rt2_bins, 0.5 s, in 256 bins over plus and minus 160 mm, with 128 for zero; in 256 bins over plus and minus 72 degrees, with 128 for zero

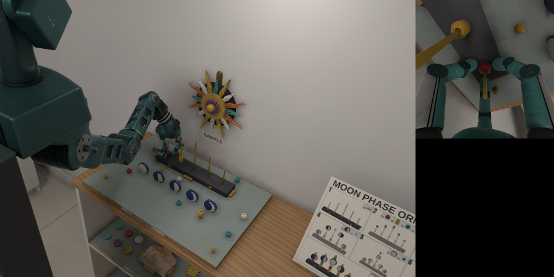R 623 99 64, 0 0 -100, -51 86 0, 29, tips 0 -23 152, 20 12 152, -20 12 153. Base. Camera -302 -552 952, 72 37 -58, 50 -86 8

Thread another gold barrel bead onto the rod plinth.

0 137 145 135 128 128 133 212 128 129 128 126 127 127 130 127 127 128 128 128
